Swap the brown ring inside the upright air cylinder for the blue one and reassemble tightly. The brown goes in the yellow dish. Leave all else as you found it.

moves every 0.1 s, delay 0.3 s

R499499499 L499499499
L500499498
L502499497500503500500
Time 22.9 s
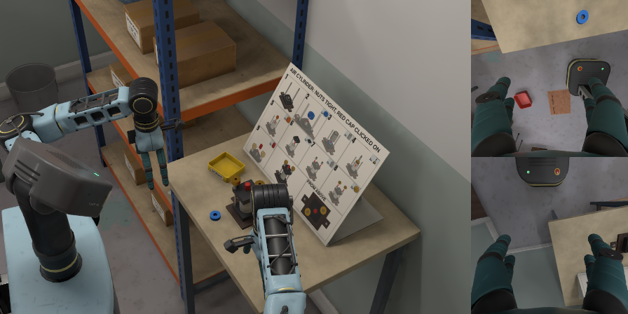C544 R519778443500600500467500594112t519434631i519566631m481566631r481434631e519733367 L450779523500600500533500406112t519566631i519434631m481434631r481566631e378745510

L506500495499507499500
R500500498 L510500492499513498500e507503504
L515499489498519498500e513505507
L519498486498525497500e516506508
L522497484498531497500e519504510
L524495482498536496500e522501511
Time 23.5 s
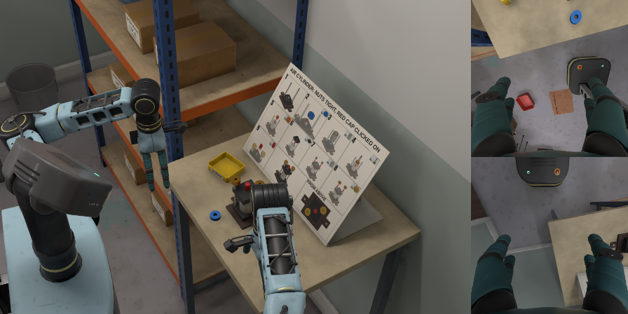C544 R519778443500600500467500594112t519434631i519566631m481566631r481434631e519733367 L452779522501600499524499403112t519566631i519434631m481434631r481566631e379745511

L526493480499541496500e524500512
R499499499 L526491479500545496500e526496512
L525489480502549497500e526493512
L522487482503552498500e526488512
L519485485505553499500e525484511
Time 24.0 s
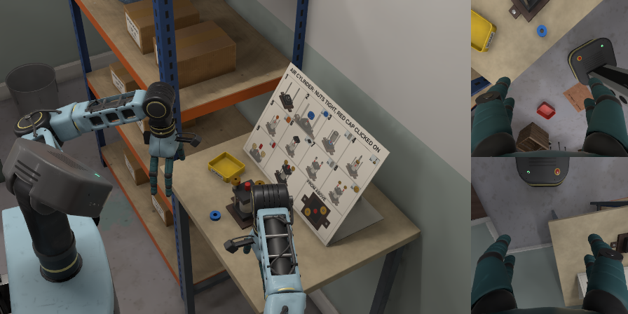C544 R520778443500600500467500594112t519434631i519566631m481566631r481434631e519733367 L464777514504600495469496405112t519566631i519434631m481434631r481566631e389746516

L515483489506554500500e519479510
L510482494507553501500e517474507
L504482499507552503500e510472505
L499481504507550504500e504471503
L494482508507548506500e499470501
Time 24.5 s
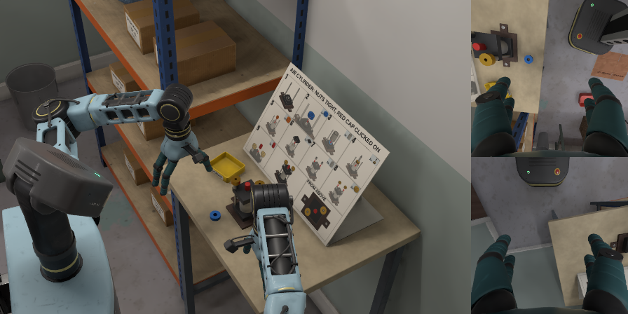C544 R520779443500600500467500594112t519434631i519566631m481566631r481434631e519733367 L472771509502600500411502454112t519566631i519434631m481434631r481566631e399738521

L489482512506545507500e489459496
L484483515505541507500e487474496
L479483518503538507500e481480493
L476486518501535506500e479490492
L474489518499532506500e477493491
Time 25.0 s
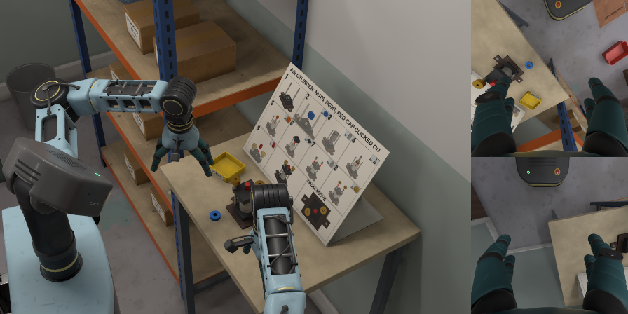C544 R520779443500600500467500594112t519434631i519566631m481566631r481434631e519733367 L470764513497599511402495521112t519566631i519434631m481434631r481566631e398725521

L474492516497529505500e477498491
L475495513496527503500e477501490
L476497510495524502500e478506491
L478499507495522500500e480509491
L481501505494520500500e482509492
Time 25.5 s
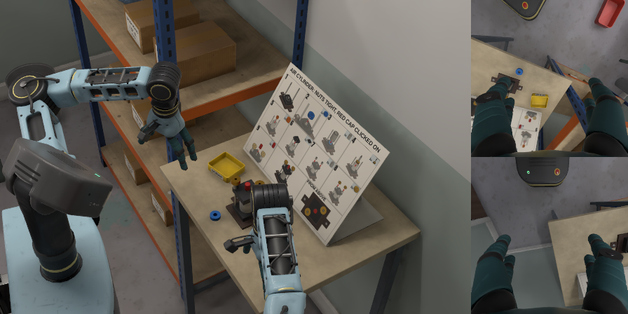C544 R519778443500600500467500594112t519434631i519566631m481566631r481434631e519733367 L459759520495599510423490563112t519566631i519434631m481434631r481566631e387721516

L484503503494517499500e485511493
L487503502495514499500e488509494
L490503501496511498500e490510495
L493502500497509498500e495508497
L495501499498506499500
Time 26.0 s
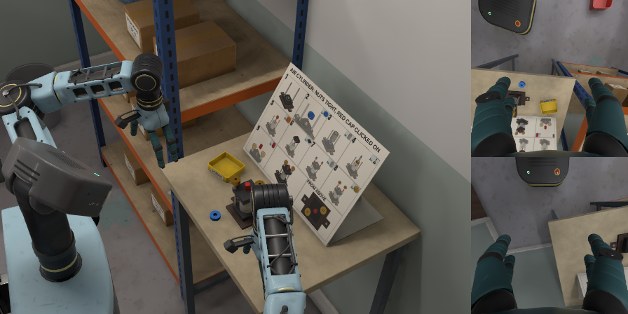C544 R519779443500600500467500594112t519434631i519566631m481566631r481434631e519733367 L452760523498600503443497582112t519566631i519434631m481434631r481566631e379725513

hold
hold
hold
hold
hold
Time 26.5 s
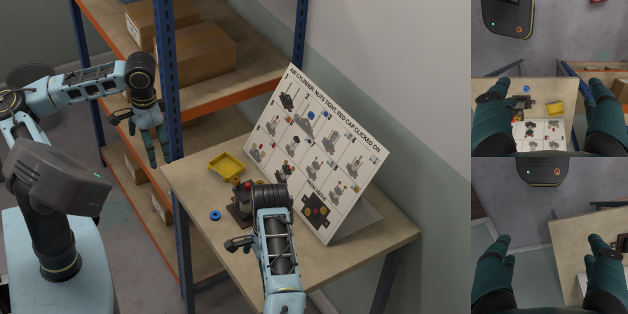C544 R519778443500600500467500594112t519434631i519566631m481566631r481434631e519733367 L450761523500600500451500587112t519566631i519434631m481434631r481566631e377727512

L499499498
L499499497
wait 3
R500499496500506500500t500504500i500496500m500496500r500504500
R500499493500513499500t500512500i500488500m500488500r500512500
R500498487500526499500
R501497482500539499500t500511500i500489500m500489500r500511500
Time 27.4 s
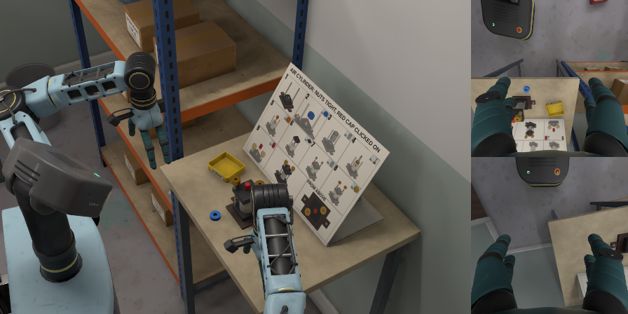C544 R519778443500600500468500595112t519435631i519565631m481565631r481435631e519733367 L450761523500600500450500587112t519566631i519434631m481434631r481566631e377727511

R502496476500552499500t500511499i500490499m500490499r500510499
R502495472500562498500t500511500i500489500m500489500r500511500e506501478
R502495470500567498500t500511500i500489500m500489500r500511500e506499476
R502495469499569498500t500512500i500488500m500488500r500512500e505498477
R503496469499570499500t500512500i500489500m500489500r500511500e504500479
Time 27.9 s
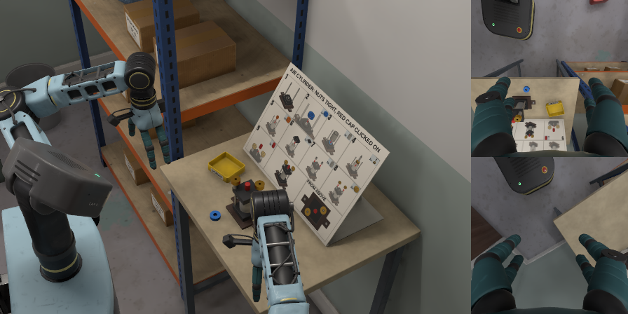C544 R520777436502600499525500597079t519454631i519548631m481548631r481452631e522734360 L450761523500600500451500587112t519566631i519434631m481434631r481566631e377727511

R503495469498570499500t500512500i500489500m500489500r500511500e504493477
R503496469498570500500t500510500i500488500m500488500r500512500e503489476
R503495469498570500500t500505500i500490500m500490500r500510500e503490476
R503495470498570501500t500504500i500495500m500495500r500505500e501493475 Le501497500
R503495469498570501500t500505499i500493499m500493499r500507499
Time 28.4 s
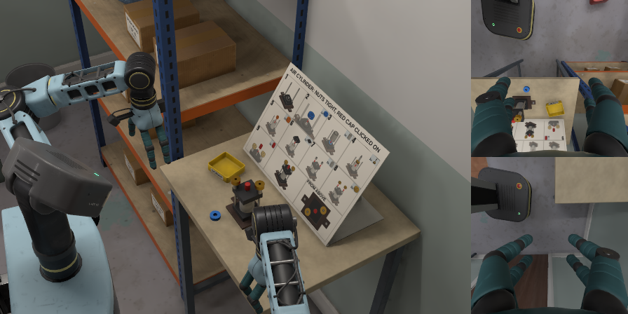C544 R522776423502600496595500530046t519471631i519533631m481533631r481467631e523732350 L450761523500600500450500587112t519566631i519434631m481434631r481566631e377727511

R503495470498569501500t500516495i500478493m500478493r500522493
R503495471498567501500t499500500i500499500m500499500r500501500
R502496474498558501500t500496501
R502498478498547501500
R501502486499531501500i500505501m500505501r500495501 L499499499
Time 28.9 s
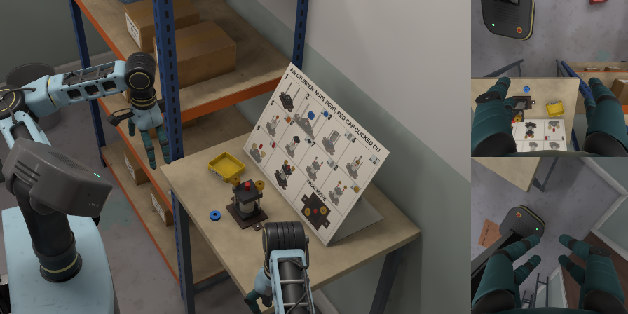C544 R523774411496600495577500436017t518483629i519516629m481516629r481484629e524731338 L450761523500600500451500587112t519566631i519434631m481434631r481566631e377726511

R500506492499517501500
hold
hold
hold
hold
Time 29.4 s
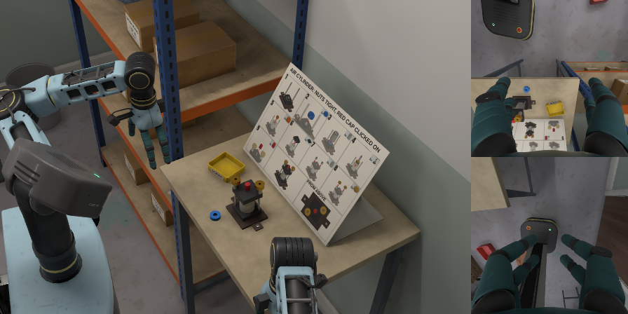C544 R523775406492600496541500409034t519475631i519525631m481525631r481475631e523732332 L450761523500600500450500587112t519566631i519434631m481434631r481566631e377726511

hold
hold
R499500498
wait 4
L500499498
L501499496 B501501501
L501499495 B501502502
L502499494500501500500 B501503504
L503500493 B502504505
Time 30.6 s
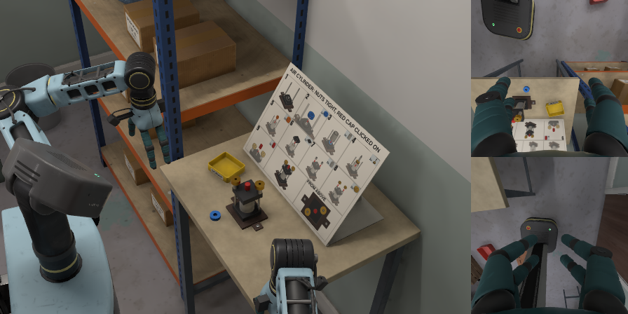C544 R523775406492600496541500409034t519475631i519525631m481525631r481475631e523732332 L450761523500600500450500587112t519566631i519434631m481434631r481566631e377726511

L504499491500502500500 B503505505
L506500490 B503506506
L507499489500502500500 B503507507
L507499487 B503508508
L507499485500502499500 B504508508
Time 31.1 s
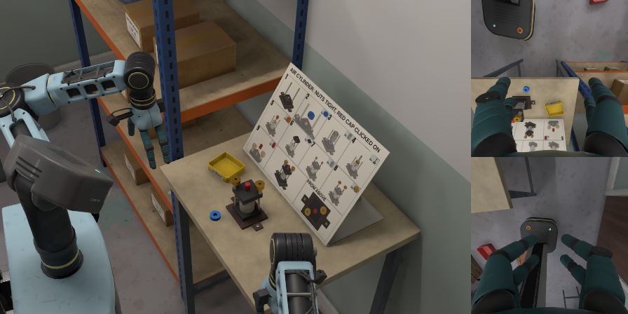C544 R524775410492600496542500409034t519475631i519525631m481525631r481475631e524732337 L450761523500600500450500587112t519566631i519434631m481434631r481566631e377726514

L508500484500502499500 B504509509
L509499483500503500500 B504510510
L510499481500503500500 B505510511
L511499480499503500500 B506511512
L512500479499503500500 B506512513
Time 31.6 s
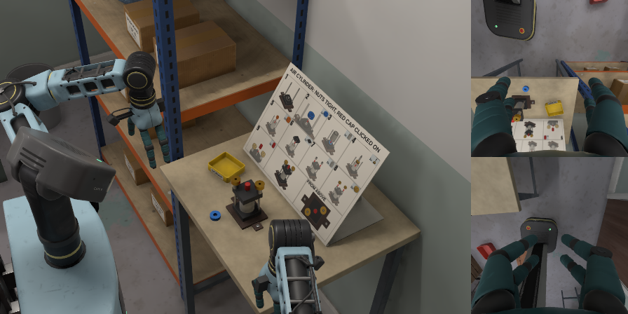C544 R523775418492600496545500411034t519475631i519525631m481525631r481475631e526732345 L450761523500600501450500587112t519566631i519434631m481434631r481566631e376726520

L513500479500504500500 B505513513
L512500478500504500500 B506513513
L512499476500504499500 B506513514
L514499475499504500500 B506514515
L515499474499504500500 B506514515
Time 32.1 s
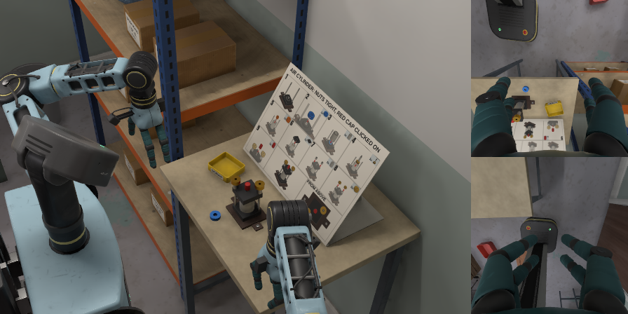C544 R523775429493600495549500413034t519475631i519525631m481525631r481475631e529732354 L450761524500600500450500587112t519566631i519434631m481434631r481566631e376727526

L514500474500504500500 B507515515
L515500474500504499500 B507515516
L516500473500504499500 B507516516
L516499472499504500500 B507516517
L516499472500504500500 B508516517
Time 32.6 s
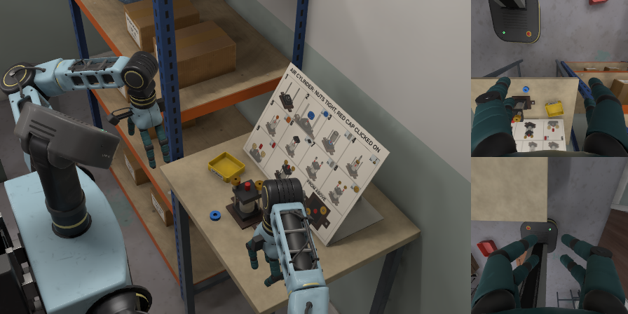C544 R521775444493600495554500416034t519475631i519525631m481525631r481475631e532732371 L450761523500600500450499587112t519566631i519434631m481434631r481566631e378728539

L516499472500504500500e531503510 B508516517
L516500472500504500500e531500509 B507516517
L516500471499505500500 B507516517
R499499498 L515499471499505499500 B508516517
L516499471500505499500 B508516517
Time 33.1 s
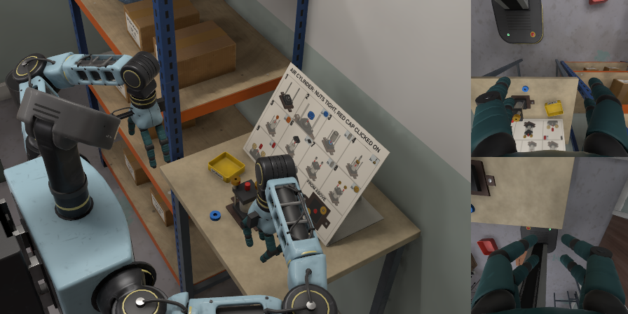C544 R519775460493600494559500419034t519475631i519525631m481525631r481475631e533732388 L450761524499600500450499587112t519566631i519434631m481434631r481566631e383730551

L517500472500504500500 B507516517
L516500472500504500500 B507516516
L515499472499504500500 B507516516
L515499473499504499500 B507515516
L515499473499504499500 B507515516
